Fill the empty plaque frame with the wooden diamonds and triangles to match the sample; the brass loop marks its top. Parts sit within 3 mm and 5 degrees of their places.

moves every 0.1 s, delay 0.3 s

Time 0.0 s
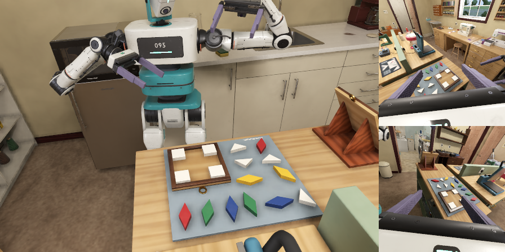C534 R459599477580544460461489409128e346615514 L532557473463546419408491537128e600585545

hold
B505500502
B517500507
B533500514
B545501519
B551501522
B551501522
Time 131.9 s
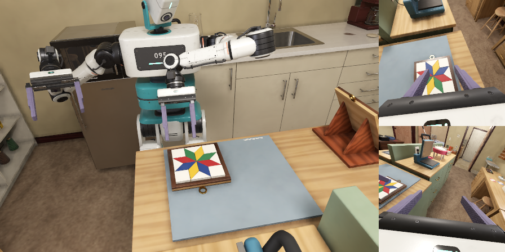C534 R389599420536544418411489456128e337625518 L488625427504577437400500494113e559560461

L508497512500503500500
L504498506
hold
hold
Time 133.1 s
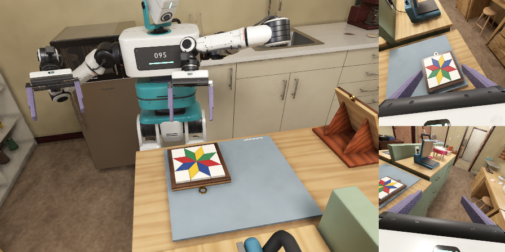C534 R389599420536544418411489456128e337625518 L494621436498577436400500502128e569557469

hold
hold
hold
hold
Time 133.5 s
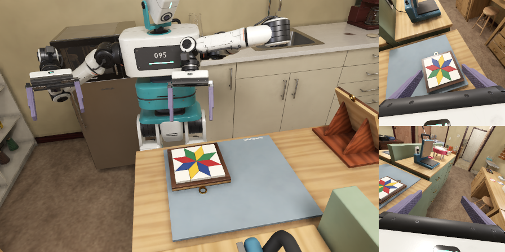C534 R389599420536544418411489456128e337625518 L494621436498577436400500502128e569557469

done
